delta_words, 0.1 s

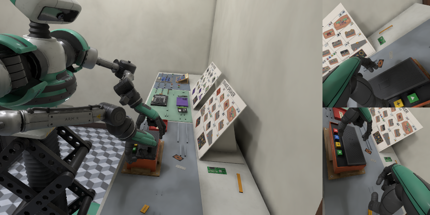R -46 418 579, 0 100 0, 77 0 64, 10, tips 18 29 107, 18 64 108, 6 44 74, -10 41 66, -21 39 60. L -26 440 793, 2 100 -6, -100 2 3, 81, tips 15 1 124, 24 -94 126, 6 -95 125, -10 -41 66, -22 -39 60. Base. Camera 1347, 2 37 93, 100 -5 0

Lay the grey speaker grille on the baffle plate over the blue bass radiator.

R open 1t500501500i500499500m500500500r500500500l500500500 L right 6 up 8 near 2 tipaway 3 cw 3 tipleft 12 open 2t500501500i500499500m500499500r500500499l500500500 B500500500
